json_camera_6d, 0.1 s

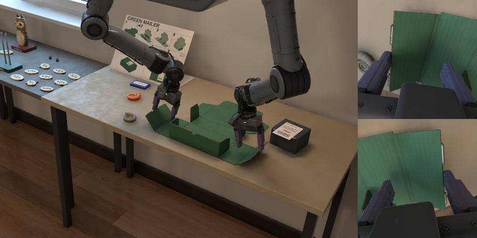R 271 101 1692, 14 92 37, 81 11 -58, 81. L -64 -30 1885, -24 77 59, 79 51 -34, 81. Base. Camera 973, 5 -87 -50
{"right": {"position": [0.271, 0.101, 1.692], "rotation": [0.572, -0.382, 0.726, 0.808, 0.114, -0.577], "gripper": 0.081}, "left": {"position": [-0.064, -0.030, 1.885], "rotation": [0.565, -0.384, 0.730, 0.789, 0.511, -0.342], "gripper": 0.081}, "base": [0.000, 0.000, 0.000]}

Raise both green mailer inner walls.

{"right": {"position": [0.262, 0.097, 1.697], "rotation": [0.565, -0.387, 0.729, 0.803, 0.054, -0.594], "gripper": 0.080}, "left": {"position": [-0.055, -0.027, 1.880], "rotation": [0.565, -0.390, 0.727, 0.775, 0.552, -0.306], "gripper": 0.080}, "base": [0.000, 0.000, 0.000]}
